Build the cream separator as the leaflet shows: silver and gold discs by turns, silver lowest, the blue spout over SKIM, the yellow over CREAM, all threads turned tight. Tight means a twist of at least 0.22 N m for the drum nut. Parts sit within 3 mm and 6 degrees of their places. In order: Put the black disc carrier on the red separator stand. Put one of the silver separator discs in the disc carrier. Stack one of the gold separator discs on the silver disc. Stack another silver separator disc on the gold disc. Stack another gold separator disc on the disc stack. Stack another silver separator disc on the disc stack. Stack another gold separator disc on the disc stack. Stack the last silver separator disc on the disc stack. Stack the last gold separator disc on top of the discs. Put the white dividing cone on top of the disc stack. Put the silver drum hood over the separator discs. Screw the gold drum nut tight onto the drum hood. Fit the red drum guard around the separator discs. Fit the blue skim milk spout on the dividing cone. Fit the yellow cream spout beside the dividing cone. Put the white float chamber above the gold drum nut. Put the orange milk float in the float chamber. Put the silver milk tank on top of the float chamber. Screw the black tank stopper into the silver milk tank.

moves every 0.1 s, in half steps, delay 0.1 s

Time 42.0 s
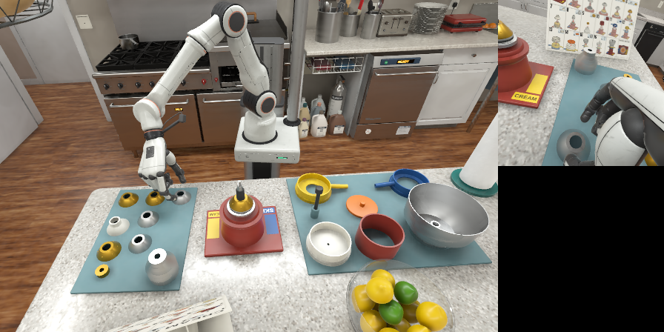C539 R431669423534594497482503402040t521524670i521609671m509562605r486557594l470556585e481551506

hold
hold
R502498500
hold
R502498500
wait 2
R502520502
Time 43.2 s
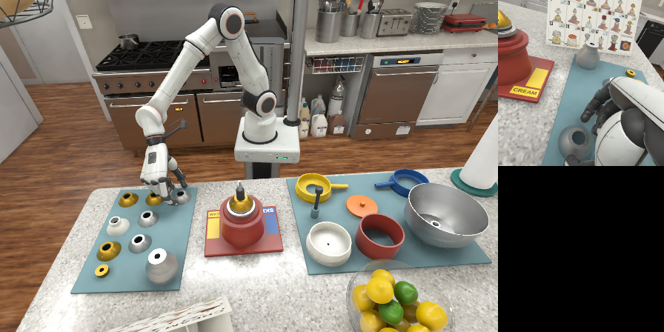C539 R432676423534594497482503402040t521524670i521609671m509562605r486557594l470556585e478552504

hold
hold
R503518504t500504492i500495491
R503524504t500505491
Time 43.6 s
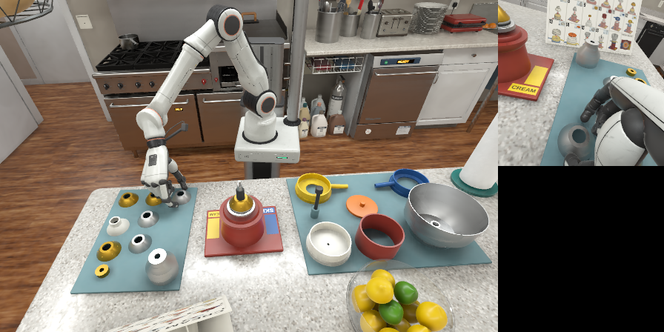C539 R431678423534594496482502402040t522524669i522608670m509562605r486557594l470556585e477553503

R504524501t500505491i501496491
R504516499t499505498i500497501
Rt498512501i501488500m500500496r500501497l500500497
Rt499521498i502480497m500499495r500500496l501500496
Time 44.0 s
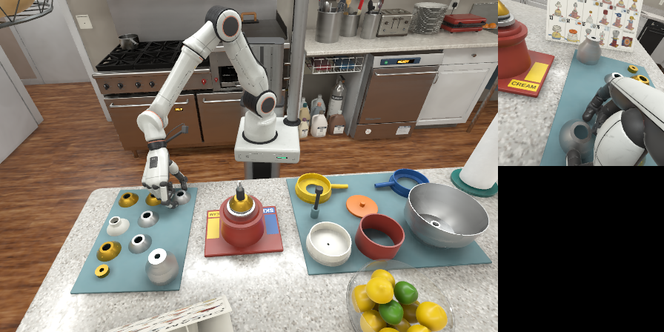C539 R431680423534594497482503402035t524527661i522605660m509562605r486557594l470556585e476553503

R504504501t500525496i503479495m500500495r500500496l501501496
R504494501t500525494i504478492m500500495r500500496l501501496
R504478501t500525492m500500496r499500496
R504462501m500500496r499500496l500501497
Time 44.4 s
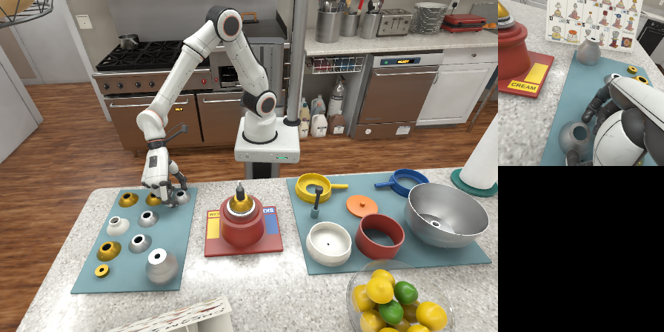C539 R432679423534594497482504402034t523528664i523604663m509562598r486557588l470557579e478552504

R504446499m500500496r500501496l500501497
R508432497m500500496r500501496l500501497
R521416489m500500496r500501496l500501497
R533404481
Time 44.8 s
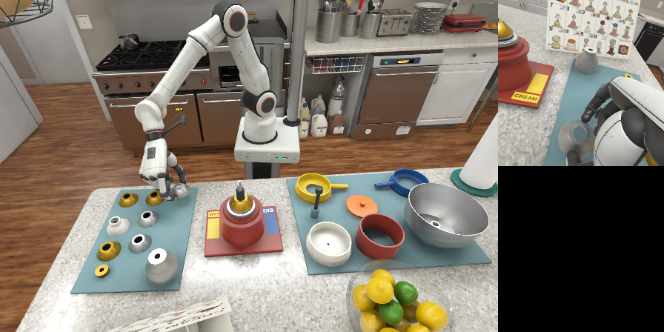C539 R433666422533594496482503402034t524528663i523604663m509561593r486558583l469558575e485549508

R546402473m500502498r500502498l500501498
R555408465
R565416460m500502498r499502499
R570422457
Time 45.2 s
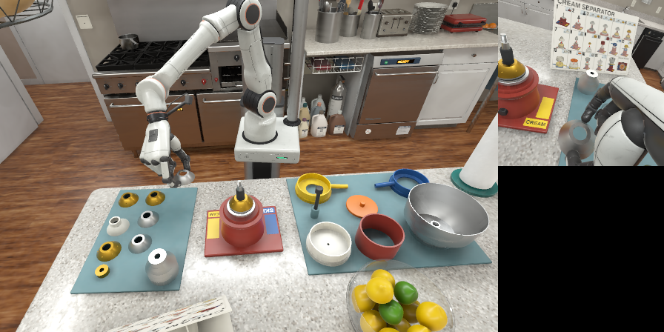C539 R443645416533594497482503402035t524528663i523604663m509563590r486559580l469559573e497546515

R574428454t501524492r499502499
R577434452
R581440449
R585446448
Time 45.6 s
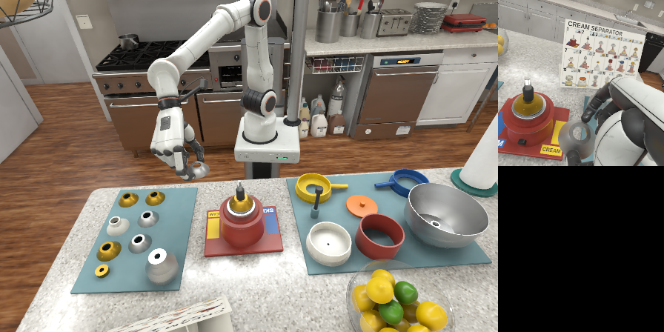C539 R458632406533594497482503402035t524528663i523604663m509564589r485561580l469559572e502545518

R589454446
R587462446497500496500
R585474446
R576488454
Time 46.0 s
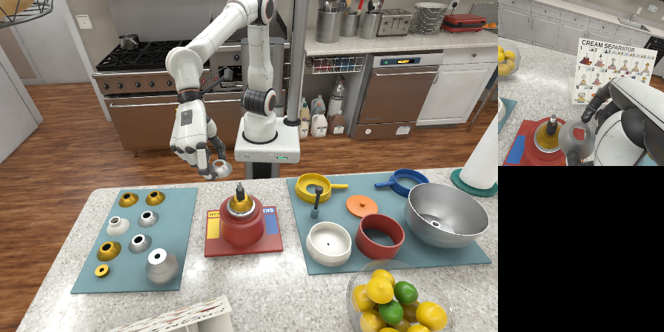C539 R477622394534594497482504402035t524528663i523604663m509564589r485561580l469559572e505545519

R556506467
R528518484
R509516495
R502506500
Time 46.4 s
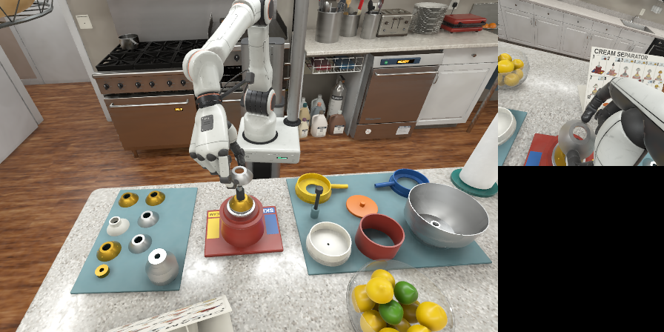C539 R490622386534594497482504402035t524528663i523604663m509564589r485561580l469559572e505545517

hold
R498498502
hold
hold
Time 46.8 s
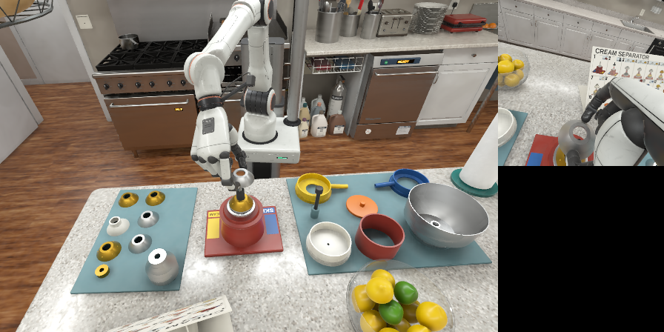C539 R490623386535594497482503402035t524528663i523604663m509564589r485561580l469559572e505545517

R498498502
R496500503
hold
hold
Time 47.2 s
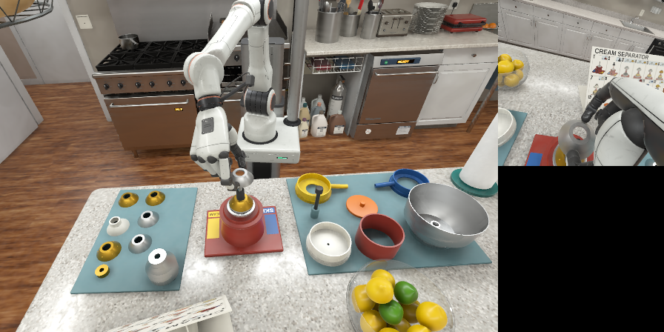C539 R489623386535594496482503402035t524528663i523604663m509564589r485561580l469559572e505545517

R500498502
hold
R498508502502500502500t502524491i503478491
R497528505504500501500
R496546503504500501500
R496556503
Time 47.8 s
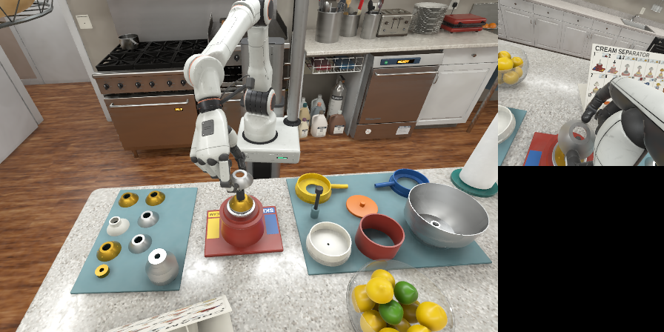C539 R489627387534594498482505402035t525527663i522604663m509564589r485561580l469559572e504545515

R498554502
R500540502500500500500
R500532502
R500534502
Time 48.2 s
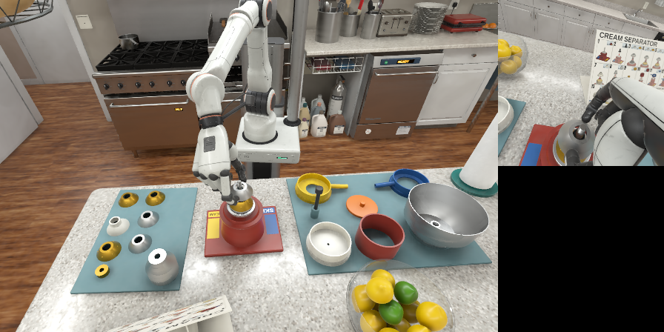C539 R489637387534594499482506402035t526527663i522604663m509564589r485561580l469559572e503546513

R498534502
R498530502
R500524502
R500512502
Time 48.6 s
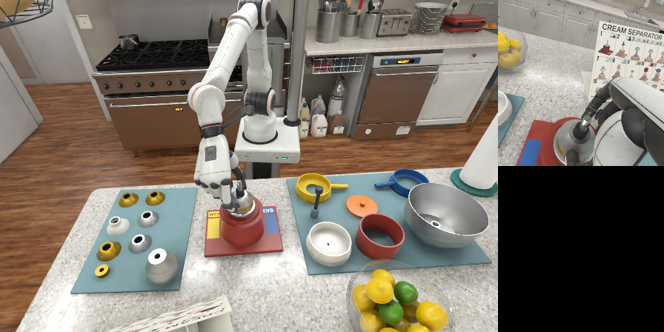C539 R489645387534594500482506402035t526527663i522604663m509564589r485561580l469559572e502546511

hold
hold
hold
Rt499513497i501489497
R500500502t500500501i500499500
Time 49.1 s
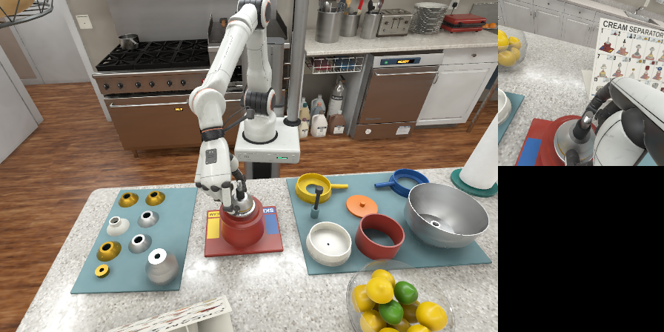C539 R489646387534594499482506402035t526527663i522604663m509564589r485561580l469559572e502546510

R500502502t500499502i500501502
Rt501499503i500502504
Rt500497505i500502505
R500496502t500499505i500502505
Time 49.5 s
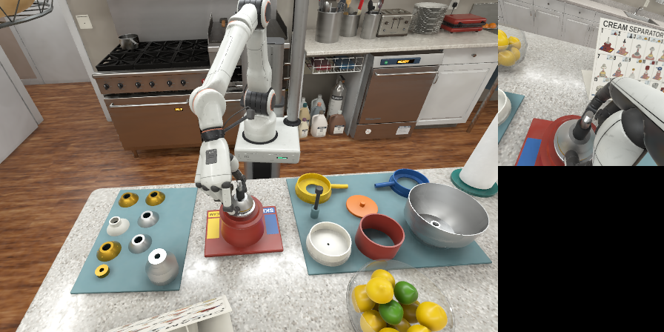C539 R489646387534594499482506402037t526526665i522606665m509564589r485561580l469559572e502546510

R500484502t500499503i500502504
R500468502t499499502i500501503
R500446502t499500500m500499502r500499501l500499501
R500430502t498500499m500499508r500497504l501497504
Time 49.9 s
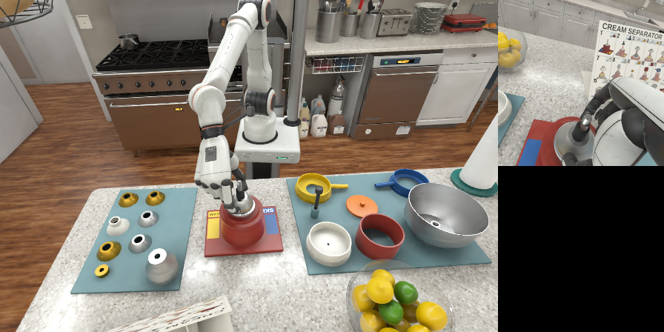C539 R489642387534594499482506402041t525524670i522609671m509564589r485561580l469559572e503546513

R500422502t497500499m500497510r501499504l501497508
R500420502i499500499m500498510r501498509l500500506
R500426500m500500508r500499507l501500503
R494440503500500500500t499500500r499500505l501500502
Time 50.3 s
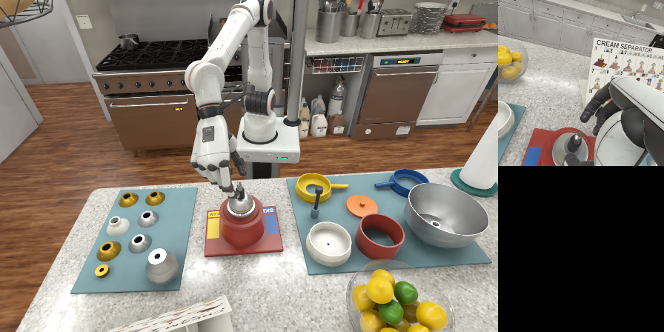C539 R489627387533594499482505402039t522524669i522608671m509561599r486559586l469556579e504545516

R468472515500508500500m500501503r499500503l501500502
R440504530500516498500r500500503l500500502
R417530539500518498500l500500502
R404542545500518500500r500499502
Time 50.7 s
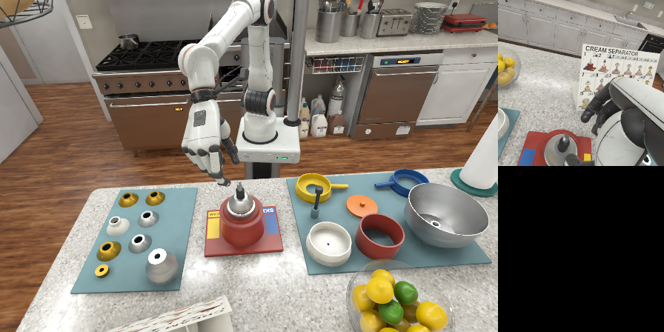C539 R480621391534594496474505404040t522524669i521608670m509562605r486558593l469556582e505545520

R400546546498516500500l501499502
R400548546498516500500
R400550546500516502500
R400554548500516502500
